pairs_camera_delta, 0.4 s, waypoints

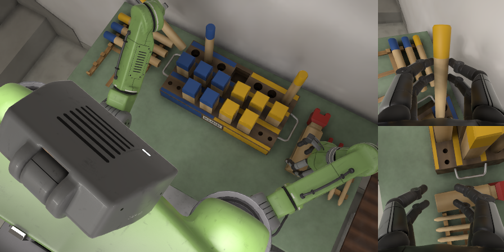R 342 96 1098, -36 6 93, 63 -72 28, 52, tips 18 -34 146, 18 34 146, -18 34 146, -18 -34 146. L -128 -386 1173, -6 -39 92, 77 -61 -20, 23, tips 19 20 146, 18 -20 146, -18 -19 146, -18 20 146. Base. Camera 1199, -2 -31 -95

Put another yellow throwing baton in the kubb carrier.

R: position x=+0 y=+0 z=+0 rotation rx=+0.2 ry=+0.1 rz=-0.1 grip=-1 thumb thumb_x=+0 thumb_y=+1 thumb_z=+0 index index_x=+0 index_y=-1 index_z=+0 middle middle_x=+0 middle_y=-1 middle_z=+0 ring ring_x=+0 ring_y=+0 ring_z=+0 | L: position x=+97 y=-21 z=-54 rotation rx=+18.2 ry=-3.6 rz=+10.8 grip=-14 thumb thumb_x=+0 thumb_y=-23 thumb_z=-10 index index_x=+0 index_y=+33 index_z=-16 middle middle_x=+0 middle_y=+32 middle_z=-16 ring ring_x=+0 ring_y=-33 ring_z=-17 | base forward=+0 left=-1 turn_left=+0.0
